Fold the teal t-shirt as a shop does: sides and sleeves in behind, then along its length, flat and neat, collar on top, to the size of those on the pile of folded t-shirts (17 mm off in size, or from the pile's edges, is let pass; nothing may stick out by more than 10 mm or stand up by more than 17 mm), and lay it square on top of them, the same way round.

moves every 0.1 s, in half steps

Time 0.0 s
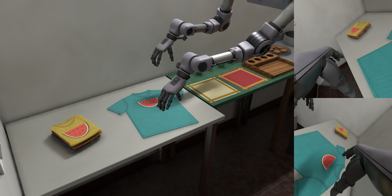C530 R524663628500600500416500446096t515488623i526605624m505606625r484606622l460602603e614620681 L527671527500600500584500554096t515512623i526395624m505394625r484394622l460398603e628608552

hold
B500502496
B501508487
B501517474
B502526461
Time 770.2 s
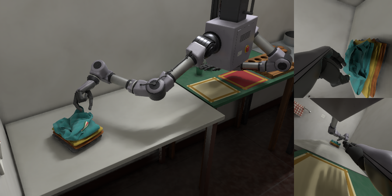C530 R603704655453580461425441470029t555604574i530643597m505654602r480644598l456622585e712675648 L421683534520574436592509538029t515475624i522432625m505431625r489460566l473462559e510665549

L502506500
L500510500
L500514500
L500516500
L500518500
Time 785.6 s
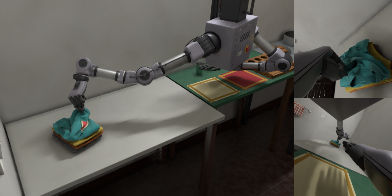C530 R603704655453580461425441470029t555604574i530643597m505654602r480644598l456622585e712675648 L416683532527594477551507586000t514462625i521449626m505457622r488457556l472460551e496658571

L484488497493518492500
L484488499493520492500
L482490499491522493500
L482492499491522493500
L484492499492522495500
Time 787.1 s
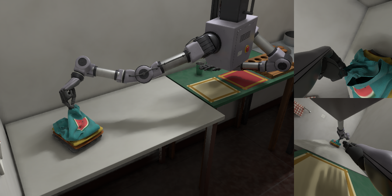C530 R603704655453580461425441470029t555604574i530643597m505654602r480644598l456622585e712675648 L404677530521582447587509548000t514461625i521449626m505457622r488457556l472460551e494657574

L494500498
hold
hold
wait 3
L496500498498506500500
L492500499496512500500
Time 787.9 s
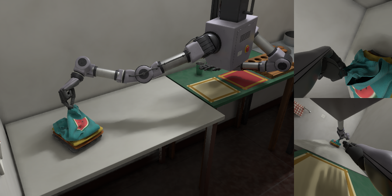C530 R603704655453580461425441470029t555604574i530643597m505654602r480644598l456622585e712675648 L403678530520581445589509545000t514461625i521449626m505457622r488457556l472460551e495657574

L488500499496514498500
L486500499496516498500t507459477
L484502499494518500500
L486502497492520501500
L486502497494522500500
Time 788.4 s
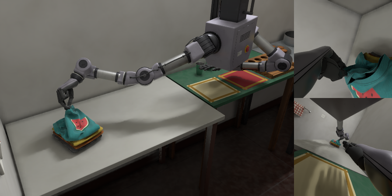C530 R603704655453580461425441470029t555604574i530643597m505654602r480644598l456622585e712675648 L400678529511578439595510531000t514461625i521449626m505457622r488457556l472460551e496659571

L484502497494522498500
L482502495492522499500
L482504495492524501500
L482504495492526501500
L484504495492526499500
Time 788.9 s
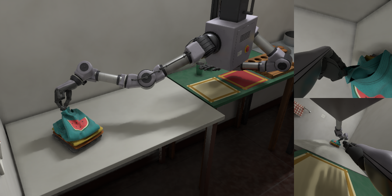C530 R603704655453580461425441470029t555604574i530643597m505654602r480644598l456622585e712675648 L395678528498574432599511509000t514461625i521449626m505457622r488457556l472460551e498661567

L482504497492524501500
L482504497494524500500
L482508495494524500500
L482510493494524500500
L482514493494524502500
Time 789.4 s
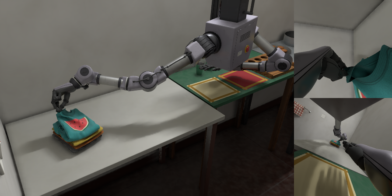C530 R603704655453580461425441470029t555604574i530643597m505654602r480644598l456622585e712675648 L389680527484569430599510487000t514461624i521448626m505458622r488457556l472460551e500661563

L482514495496524502500
L484514495496524502500
L484514495496524502500
L486516495496522500500
L486516495496520500500
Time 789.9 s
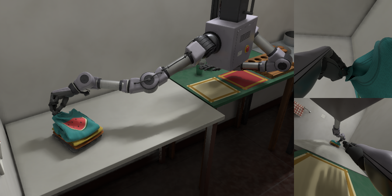C530 R603704655453580461425441470029t555604574i530643597m505654602r480644598l456622585e712675648 L385684525469566432594510467000t514460624i521448626m505458622r488457556l472460551e502661559

L486516495496518502500
L488516495498516502500
L490518497500514500500m500512492
L490516497500512500500
L490516497498512500500
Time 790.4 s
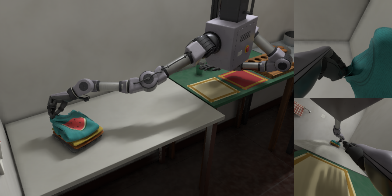C530 R603704655453580461425441470029t555604574i530643597m505654602r480644598l456622585e712675648 L381688524459565436588510454000t514460624i521448626m505458622r488457556l472460551e500660561

L492514499498510502500
hold
L500504500500502500500
hold
hold
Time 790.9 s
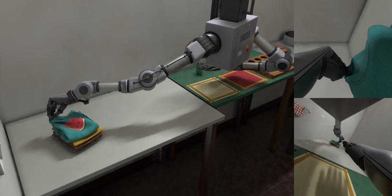C530 R603704655453580461425441470029t555604574i530643597m505654602r480644598l456622585e712675648 L380690524455564437586511450000t514460624i521448626m505458622r488457556l472460551e500659562

hold
L500502500
L498506500500502502500
L498510500498504502500
L500512500498504502500
L500512502498502502500
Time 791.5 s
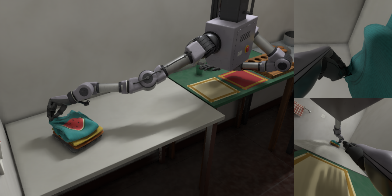C530 R603704655453580461425441470029t555604574i530643597m505654602r480644598l456622585e712675648 L380691524454563437585511448000t514460624i521448626m505458622r488457556l472460551e500660562

L498512502498502502500
L498512502498504502500
L498510500496504504500
L500510498
L500508500498502502500
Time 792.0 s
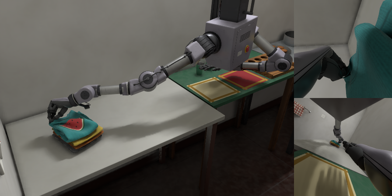C530 R603704655453580461425441470029t555604574i530643597m505654602r480644598l456622585e712675648 L379694524451560437583512446000t514460624i521448626m505458622r488457556l472460551e500661563

hold
hold
L500500500
hold
Lt506461479
L498500502t504471486i499516493m500503496r500501502l500501501
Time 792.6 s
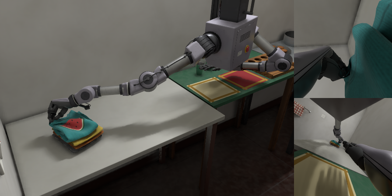C530 R603704655453580461425441470029t555604574i530643597m505654602r480644598l456622585e712675648 L379695525450560437583512445000t514460624i521448626m505458622r488457556l472460551e500661563

L496500502t502494497i500499499m500487502r500501505l501502505
L496500504t501511500i501487499m500481503r500503507l500501506
L496500504t501515501i501486499m500484503r500501506l500500506
L496500504t501516501i501486499m500486503r500501505l500501504
L496500504t500507500i501494500m500492501r500501504
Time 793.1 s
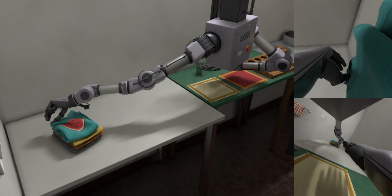C530 R603704655453580461425441470029t555604574i530643597m505654602r480644598l456622585e712675648 L378695525450560437583512445024t515474625i522432625m505437625r489459564l473462559e499660565

L496500504t500501500i500499500
L496500504i500502500
L496498504
L496498504
L496498504
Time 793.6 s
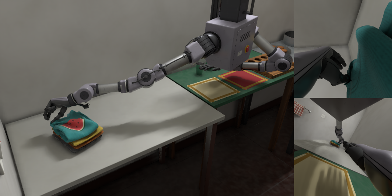C530 R603704655453580461425441470029t555604574i530643597m505654602r480644598l456622585e712675648 L377694527450560437583512445025t515473625i522433625m505434625r489460566l473463559e497659567

L496498506
L497496510
L497494512
L497494512
L499492512
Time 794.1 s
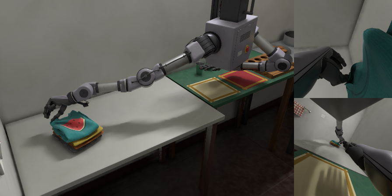C530 R603704655453580461425441470029t555604574i530643597m505654602r480644598l456622585e712675648 L376693529450560437583512445025t515473625i522433625m505434625r489460566l473463559e497659568

L499490512
L501490510
L501490510
L501488510
L503488510
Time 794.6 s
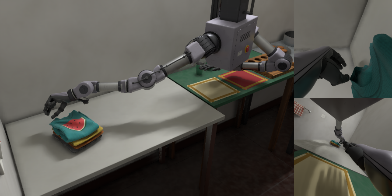C530 R603704655453580461425441470029t555604574i530643597m505654602r480644598l456622585e712675648 L377690532450560437583512445025t515473625i522433625m505434625r489460566l473463559e498661567

L503486510
L505488508
L504488506
L504488504
L502490504
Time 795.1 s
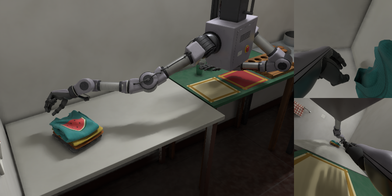C530 R603704655453580461425441470029t555604574i530643597m505654602r480644598l456622585e712675648 L378687534450560437583512445025t515473625i522433625m505434625r489460566l473463559e501662563

L502496504
hold
hold
hold
L502494500502496500500t500501500i500499500m500498500
L506490500506490500500t500502500i500497500m500497500
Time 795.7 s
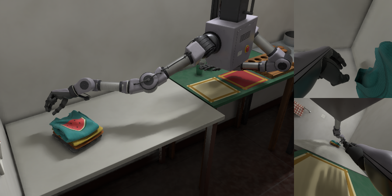C530 R603704655453580461425441470029t555604574i530643597m505654602r480644598l456622585e712675648 L378686534450560437583512446025t515473625i522433625m505433625r489460566l473463559e501663562

L508488501506488498500
L508488501506486498500
L508488501508486497500
L510488501508486497500
L510486501508484497500
